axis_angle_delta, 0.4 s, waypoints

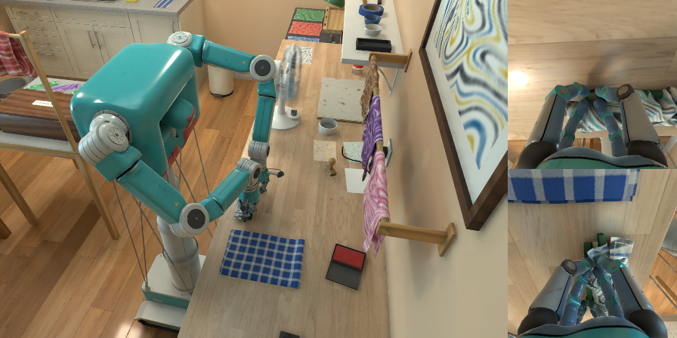R 361 -37 946, 0 0 -100, -71 70 0, 1, tips 0 -7 124, 9 0 125, 0 8 124, -9 0 126. L 370 91 928, 0 0 -100, 69 -73 0, 18, tips 0 15 122, 14 0 122, 0 -17 122, -12 0 120. Base. Camera 582 -909 2011, -16 71 -69, 98 22 -1

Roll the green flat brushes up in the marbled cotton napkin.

right position: 0.1 0.0 0.0; rotation: -0.05 0.97 -0.25 0.1; gripper: 0.0; thumb: 0.0 1.4 -0.8; index: -2.2 0.0 -1.4; middle: 0.0 -1.9 -1.2; ring: 2.4 0.0 -1.4
left position: 0.1 0.0 -0.7; rotation: 0.22 -0.91 0.35 0.3; gripper: 0.0; thumb: 0.0 -1.2 -0.5; index: -1.5 0.0 -0.7; middle: 0.0 1.7 -0.7; ring: 1.2 0.0 -0.5
base: 0.0 0.0 0.0
